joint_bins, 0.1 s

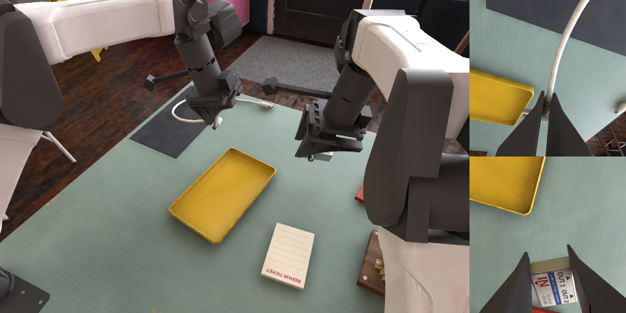R joints 16 46 53 77 80 91, 500 -97 74, 2 18 -98, 96 26 7, 44. L joints 24 45 51 72 79 -65, 509 111 75, 10 -25 -96, 100 2 10, 10. Camera 72 -154 485, 62 29 -73, 39 -92 -4

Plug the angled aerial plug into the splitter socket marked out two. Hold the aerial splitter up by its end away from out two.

128 125 128 127 119 126 116 125 126 127 122 117 127 16
